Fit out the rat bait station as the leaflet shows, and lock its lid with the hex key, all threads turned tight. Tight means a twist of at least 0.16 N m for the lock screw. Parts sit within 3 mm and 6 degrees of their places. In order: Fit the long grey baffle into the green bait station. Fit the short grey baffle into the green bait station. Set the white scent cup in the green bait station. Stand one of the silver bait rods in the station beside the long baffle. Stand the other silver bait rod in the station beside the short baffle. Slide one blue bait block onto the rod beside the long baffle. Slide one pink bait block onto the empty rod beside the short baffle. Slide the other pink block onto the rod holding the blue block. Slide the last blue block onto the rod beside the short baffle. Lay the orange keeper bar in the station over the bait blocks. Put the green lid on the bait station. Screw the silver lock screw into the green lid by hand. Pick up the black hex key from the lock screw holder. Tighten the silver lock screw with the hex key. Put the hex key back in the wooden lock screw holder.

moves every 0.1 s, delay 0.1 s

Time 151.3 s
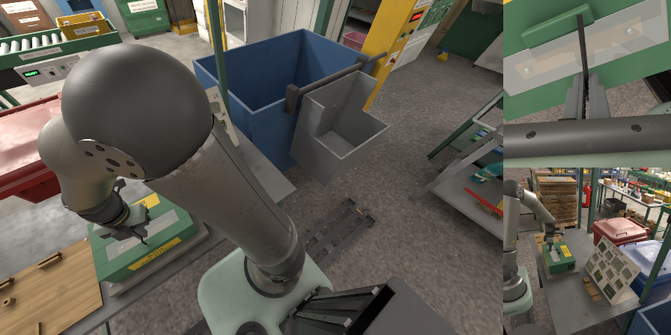C554 R422645290505600495597497524004e483524277

R511500498500552499500
R510500496500552499500
R509500494500552499500
R508500493500551499500
R506500492500552500500
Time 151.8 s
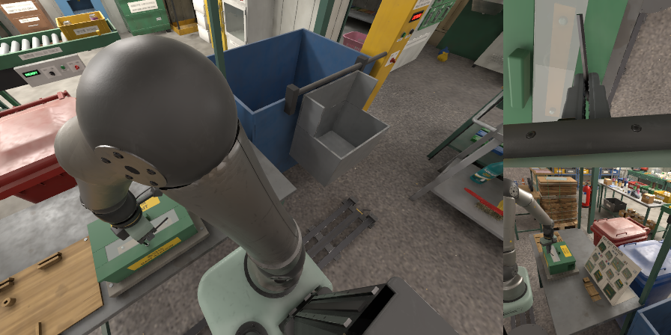C554 R427645289498600493573497432004e488522274

R505501491500551500500
R503500491499543500500
R501500493499533500500
R500500496499518499500
R500500498499506499500
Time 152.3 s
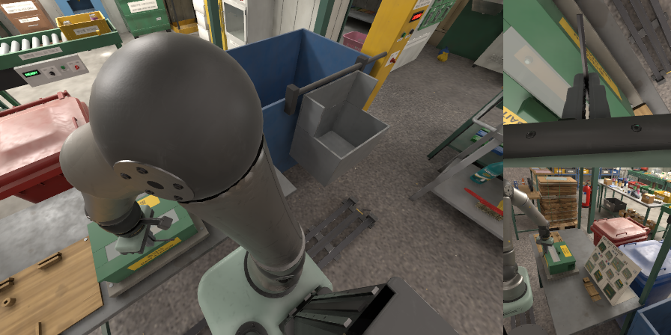C554 R429645285494600497503497400004e493521271

hold
hold
R500497500500496500500
R500494501500491500500
R500491504500482500500
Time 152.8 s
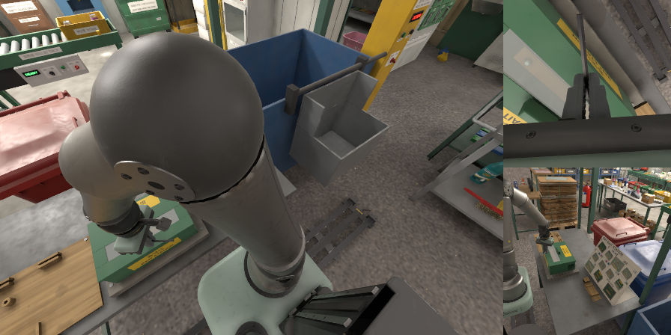C554 R429644285495600496505496400004e493521271

R499491506500472500500
R497494507500461500500
R495498508500452500500
R493500508500449500500
R493501507500449500500
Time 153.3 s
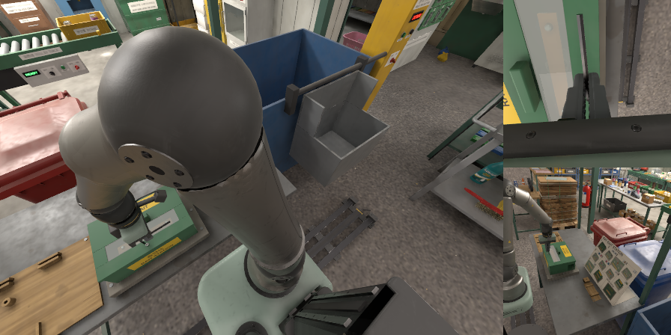C554 R428641288498600493567496426004e493521273

R492500505500448500500e487504502
R491500503500448500500e487504501
R490500501500448500500
R490500500500448500500
R491500497500448500500
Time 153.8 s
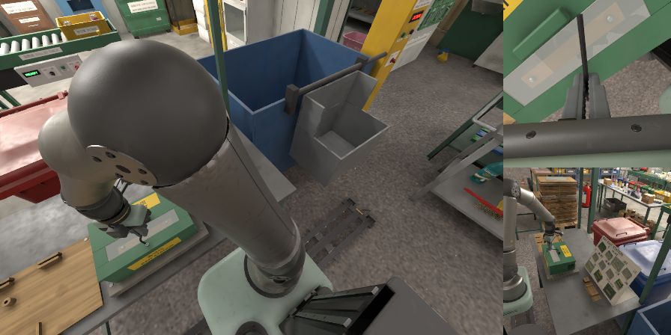C554 R423642290505600495599496516004e486523275

R492500495500448500500
R492500494500448500500
R493500493500448500500
R496500491500448500500
R497500491500449500500
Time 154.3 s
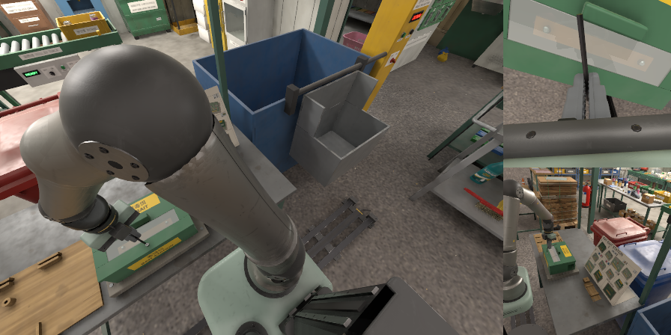C554 R419642287507600501540496591004e483524277

R499500491500449500500
R501500490500448500500
R503500490500448500500
R504500491500448500500
R506500493500449500500
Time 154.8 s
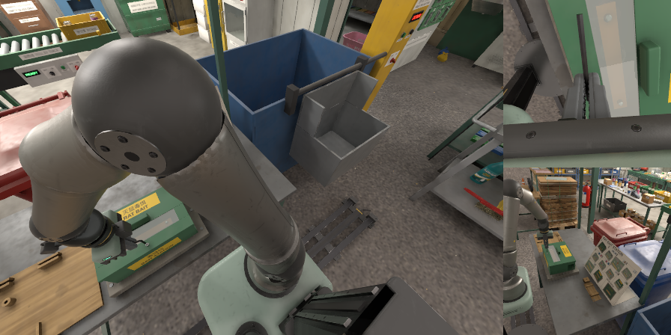C554 R419642282503600507446496584004e485524278

R508500494500449500500
R509500495500448500500
R509500497500448500500
R510500500500448500500
R510500501500450500500
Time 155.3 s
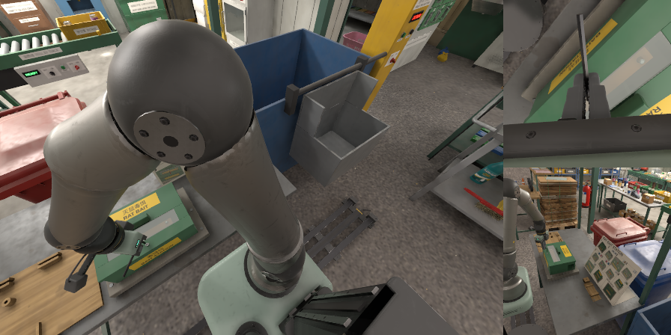C554 R423642279496600506400496501004e491522279

R508499502500457500500
R506500502500466499500
R503500502500481500500
R501500501500494500500
hold
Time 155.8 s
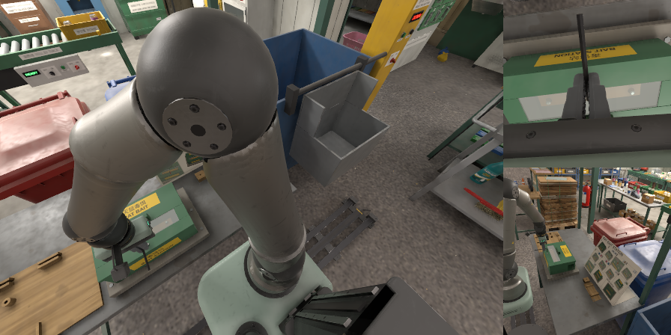C554 R427642280493600503417496444004e496520280

hold
R500505500501499500500
R500509499
R500508499501499499500e492502498
R500505500
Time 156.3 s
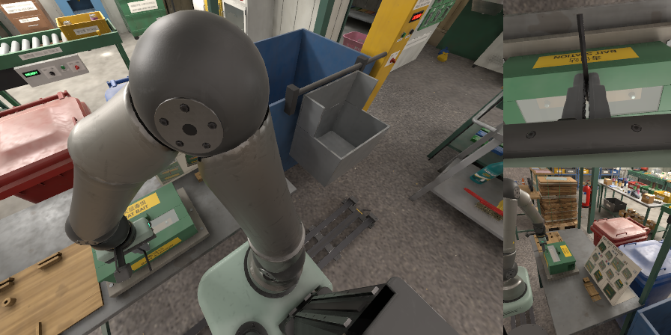C554 R427644280494600504418497443004e494521280

hold
R500501502
R500501501500501500500
R500501499500502500500
R499501499500503500500
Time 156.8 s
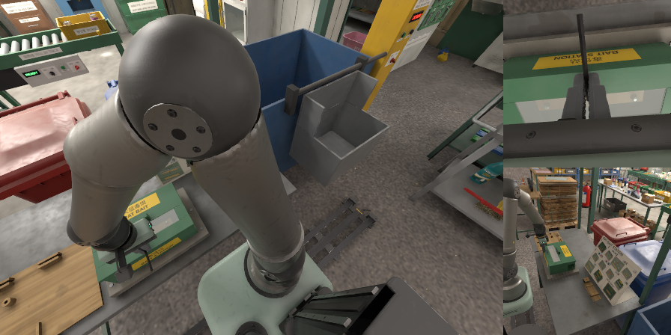C554 R427645280494600504418498443004e492521280

R498501499500506500500
R497500498500516500500
R495500498500528500500
R492500498500540500500
R490500499500548501500
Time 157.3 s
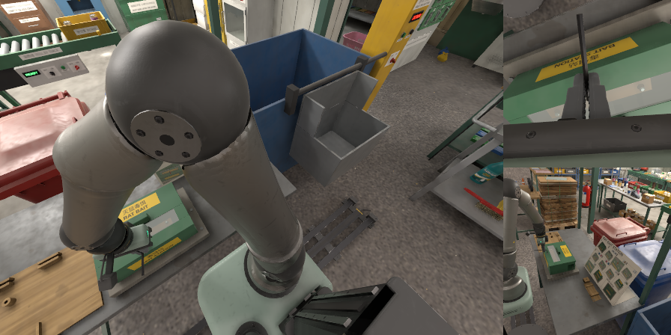C554 R425646279497600506404498473004e490522279

R490500501500552501500
R490500503500553501500
R491500505500553501500
R492500506500553501500
R494500508500553500500
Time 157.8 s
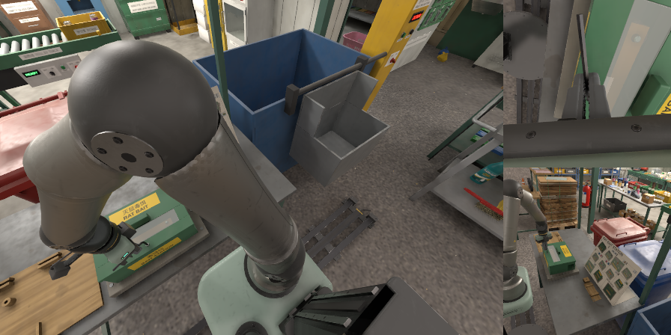C554 R420646280503600506425498566004e484524278

R495500509501553500500
R497500510501552500500
R499500510501552500500
R502500510500553500500
R504500510500553500500
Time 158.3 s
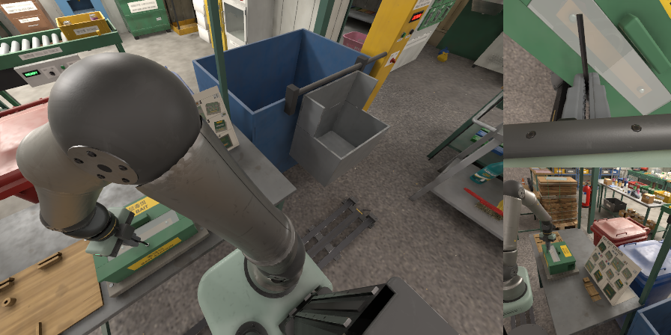C554 R418646285507600501516498599004e480526277

R506500509501553499500
R507500507501552499500
R509500506500552500500e505498493
R510500504500553500500
R510500502500553499500
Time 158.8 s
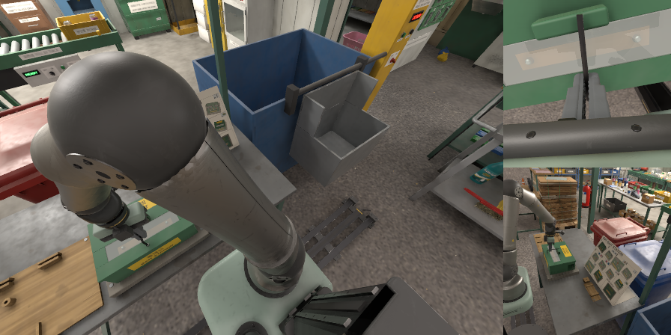C554 R421646290504600494592499538004e482525275

R510500500500552499500
R510500497500552499500
R510500496500553499500
R509500494499553500500
R507500492499551500500
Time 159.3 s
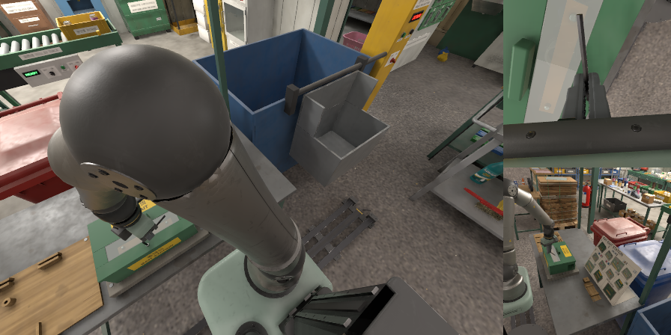C554 R427646289498600493582498442004e487523272

R505500492499544499500
R503500493500534499500
R502500496500520500500
hold
R500500499499502500500
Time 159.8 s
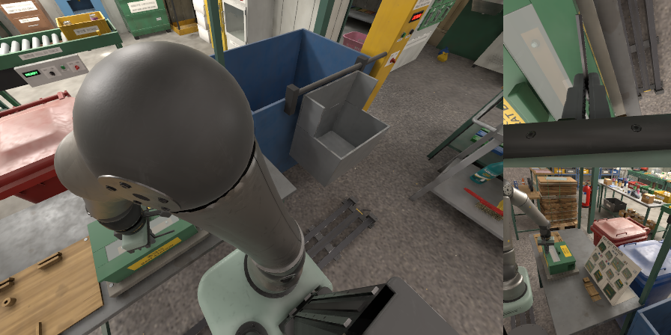C554 R429646286494600496535498406004e491521270

hold
R500500499500502500500
R500500498500509500500
R501500496499517500500
R500500495499525500500
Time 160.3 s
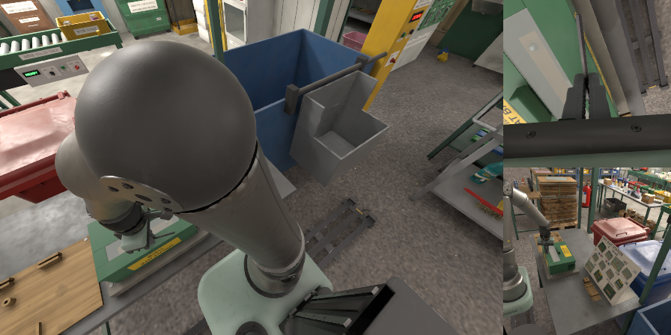C554 R429646286494600496526498404004e492521269

R500500494500530500500
R500500494500528500500
R499500495499522500500
R499500497499513500500
hold
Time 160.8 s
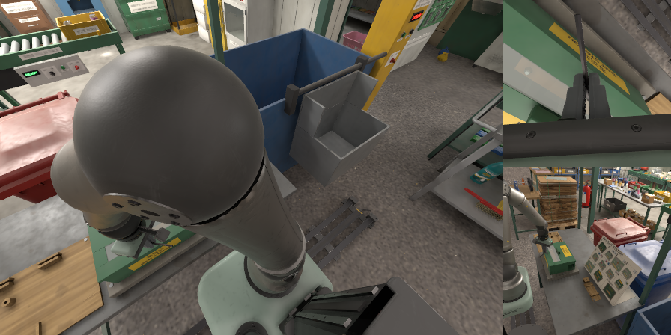C554 R429646284493600499484498401004e493521267

hold
R500500500500494500500
R500500502500487500500
R500500501499489500500
R500499501
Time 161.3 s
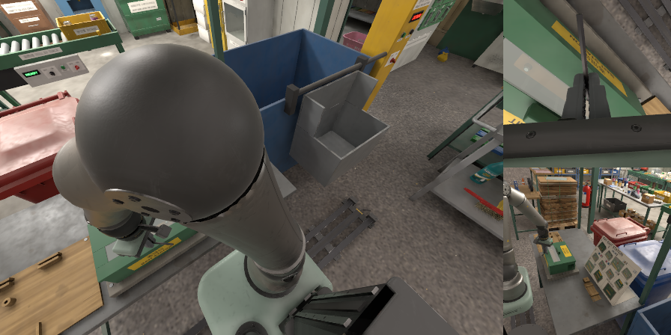C554 R429646284493600498494498400004e493521268

R500497500
R500494500
R500492500
R500491500
hold
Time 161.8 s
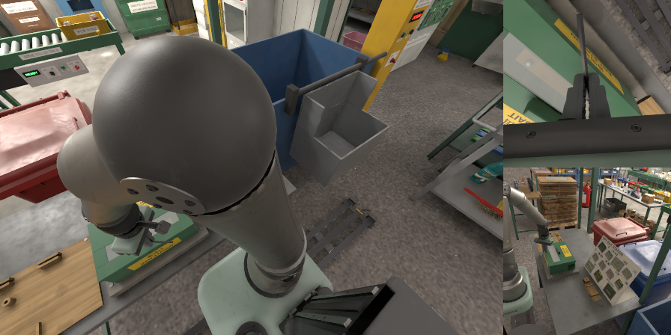C554 R429643284493600497497497400004e495520269

R500498500
hold
hold
R502500507500493500500
R505500514500484499500
R509501523499473499500
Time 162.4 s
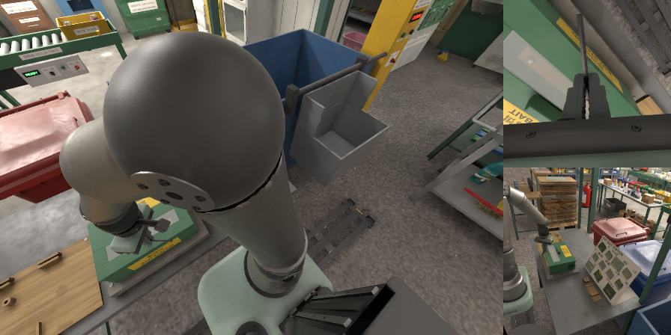C554 R429642285493600497501497400004e496520270

R512501531498465498500
R515501536498461498500
R515501537498459498500
R515501537499458498500
R515502537499458497500
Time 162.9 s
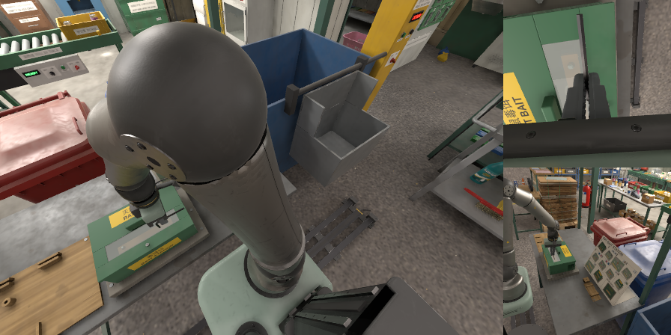C554 R436642302500600491561493421004e493521275

R515501537499458497500e487505509
R515502538500458497500
R515504538501458497500
R515506539501458497500
R515511538501459497500
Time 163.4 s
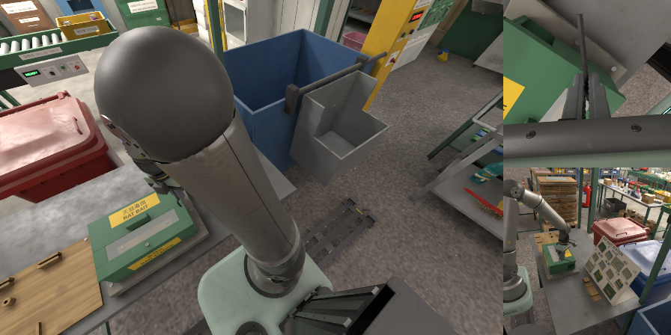C554 R444643323511599495599488488004e486523281

R514514539501459498500
R513516539502458498500
R514517539503458499500
R513517539503459499500
R513517539503459499500
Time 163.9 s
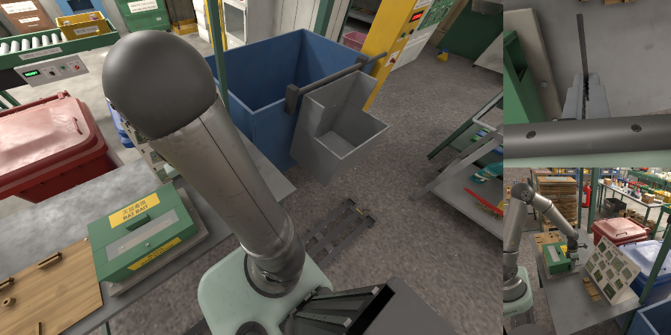C554 R452651345514599508577484561004e482527291

R512517539503458499500
R512516538503459499500
R511516538503459500500
R511517538503458501500
R511517538502458502500
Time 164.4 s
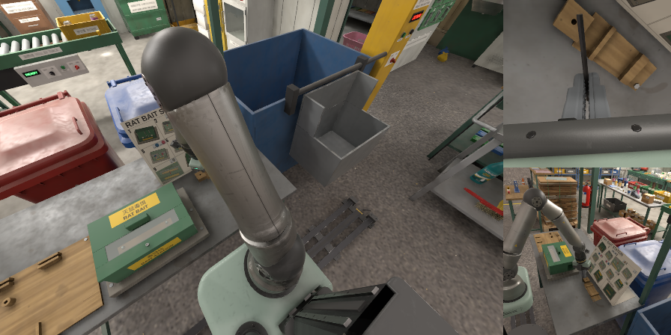C554 R459661366504598521511479597004e484531307

R511516536502460501500
R510516531503466501500
R508516523502473502500
R507513511501484501500
R506510501500494500500
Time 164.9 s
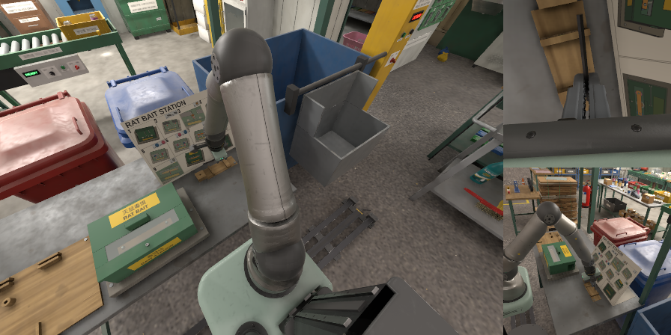C554 R464670384486597521448475581004e501538329

R505509492498498498500
R508510489496500497500
R510513488491501494500
R509514490487501491500
R506513492487500491500
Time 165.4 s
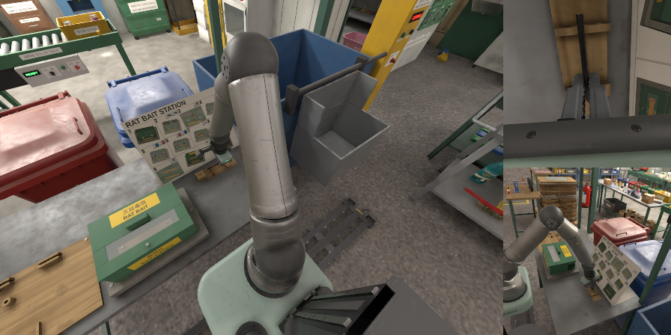C554 R467675381489598515442481579005e502541333

R504511494490500493500
R503509496494501496500
R502508497497501498500
R502505498
hold
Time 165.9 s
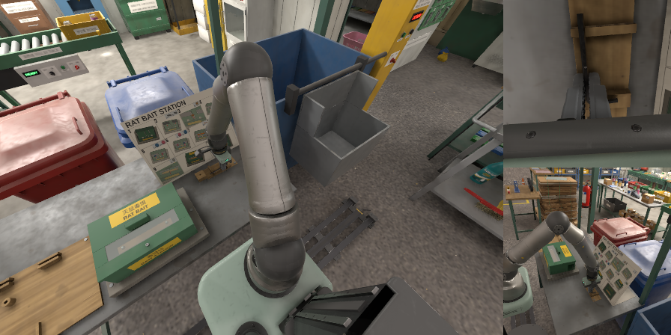C554 R469679378499600501441499581004e501546338

hold
hold
R501502498500500499515
hold
hold
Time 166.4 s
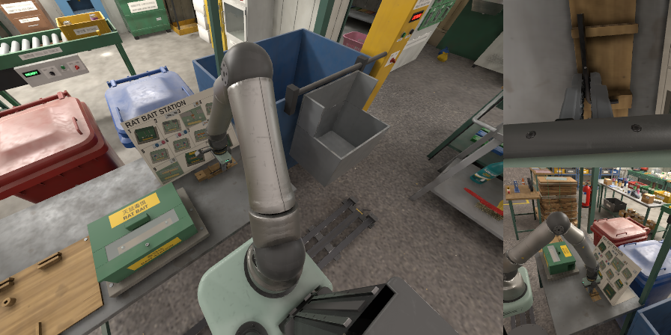C554 R470680378499600500441499581020e501546338

hold
R500499501
R500495501
R500489500500500500505
R501480498
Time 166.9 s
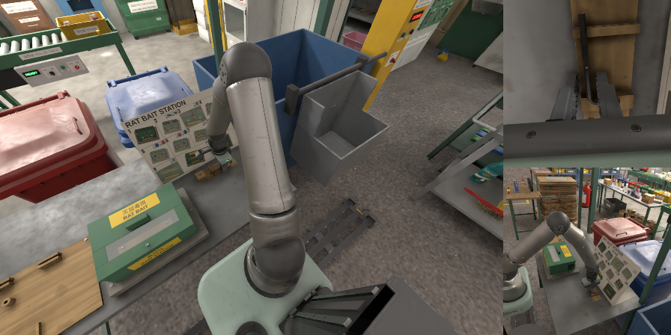C554 R470680378500600500441500581019e500546337

R503471497500500500514
R505463494
R506458491499500500515
R507457490
R507459490500500500506
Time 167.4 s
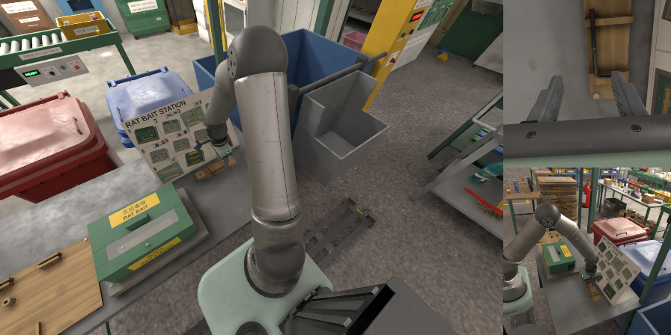C554 R472662375500600500441500581054e506536327

R505469492
R503480495
R501491498
hold
hold
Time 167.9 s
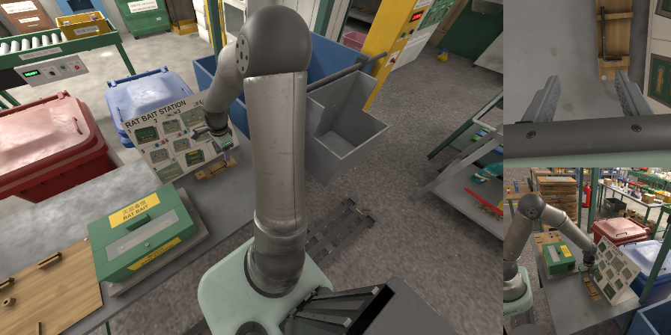C554 R474648372500600500441500581060e510528315

hold
hold
hold
hold
hold
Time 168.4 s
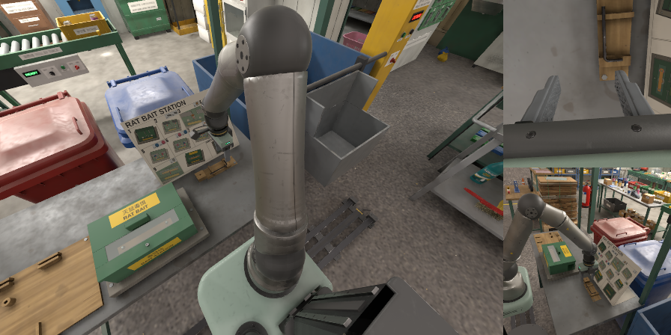C554 R474648372500600500441500581060e510528315

hold
hold
hold
hold
hold
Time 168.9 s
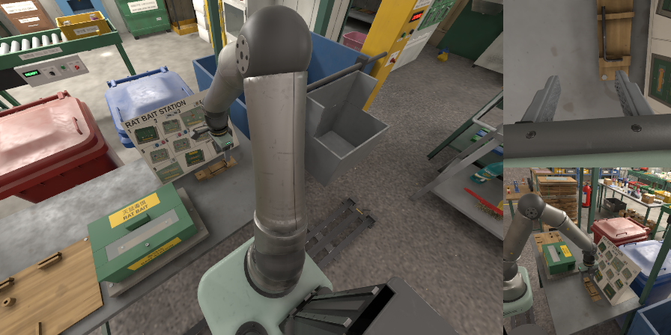C554 R474648372500600500441500581060e510528315

done
